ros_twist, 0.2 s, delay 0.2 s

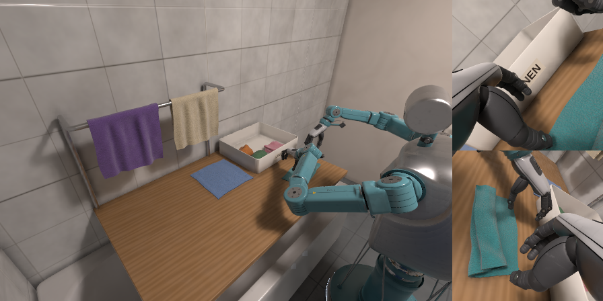R 579 -117 107, -9 2 -100, 42 91 -2, 31, tips 15 24 125, 21 70 126, 4 70 126. L 613 56 55, 27 -8 -96, -93 25 -28, 70, tips 15 -4 125, 21 -89 126, 4 -89 126. Base. Camera 24 974 762, 67 -53 -51, -63 -78 -1

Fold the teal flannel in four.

right_twist: {linear: {x: -0.013, y: 0.009, z: -0.023}, angular: {x: -0.03, y: -0.12, z: -0.47}}
right_gripper: {position: 0.047}
right_thumb: {thumb_x: 0.000, thumb_y: -0.016, thumb_z: 0.000}
right_index: {index_x: 0.000, index_y: 0.016, index_z: 0.000}
right_middle: {middle_x: 0.000, middle_y: 0.016, middle_z: 0.000}
left_twist: {linear: {x: -0.086, y: 0.046, z: 0.042}, angular: {x: 0.02, y: 0.18, z: 0.09}}
left_gripper: {position: 0.050}
left_thumb: {thumb_x: 0.000, thumb_y: -0.034, thumb_z: 0.000}
left_index: {index_x: 0.000, index_y: 0.033, index_z: 0.000}
left_middle: {middle_x: 0.000, middle_y: 0.021, middle_z: 0.000}
cmd_vel: {linear: {x: 0.000, y: 0.000}, angular: {z: 0.00}}
